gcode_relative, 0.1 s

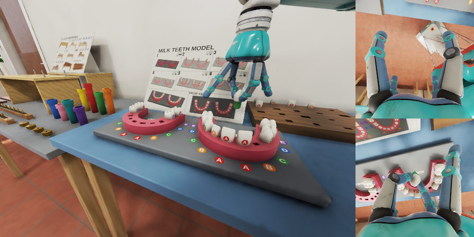R 343 -316 914, -1 0 -100, -94 33 0, 14, tips 0 -14 123, 83 0 119, 0 13 123, -85 0 117. L 391 90 1091, 0 0 -100, 0 -100 0, 126, tips 0 73 123, 73 0 123, 0 -73 123, -73 0 123. Base. Head -29 23. Camera 159 -44 975, 81 -44 -39, -48 -88 0

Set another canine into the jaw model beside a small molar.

T1 G91 G1 X9.9 Y19.7 Z-0.1 A0.1 B0.0 C2.4 S0.1
